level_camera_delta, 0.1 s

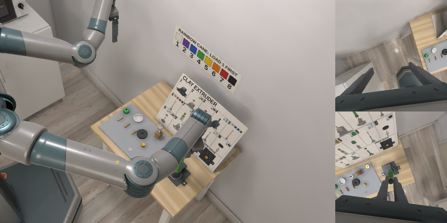R 247 1214 650, -1 100 0, 23 0 -97, 17. L -152 1123 1270, 0 100 0, 52 0 -85, 128. Base. Camera 1434, 11 81 58, 99 -13 0

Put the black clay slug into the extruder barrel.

R497502500500500500497 L500500500500500500500
